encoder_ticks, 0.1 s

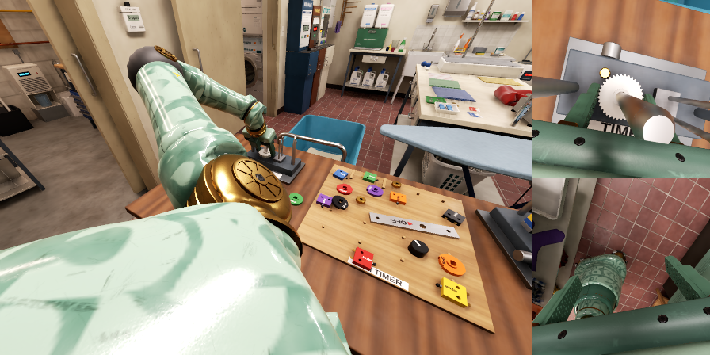R joints 115 60 -95 114 -118 116 -165, 444 -281 175, 0 0 -100, 0 -100 0, 110. L joints 66 126 -94 92 -88 40 8, 174 767 67, 27 34 -90, 79 -61 0, 56. Torso joints 289. Base. Head 83 38. Camera 96 86 476, 9 78 -62, 99 -12 0
3356,2730,968,3347,704,3371,176,110,2797,3482,980,3097,1042,2499,2138,56,289,0,0,2048,2995,2485

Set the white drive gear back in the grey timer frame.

3356,2730,968,3347,704,3371,177,110,2797,3474,972,3092,1041,2491,2143,52,289,0,0,2048,2994,2485
